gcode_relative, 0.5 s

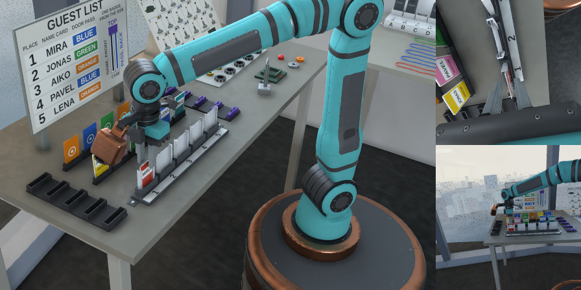R 464 431 883, 0 0 -100, -100 9 0, 24. Camera -102 1331 1666, 32 -76 -57, -91 -42 6

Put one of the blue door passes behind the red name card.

G91 G1 X4.6 Y-1.8 Z17.0
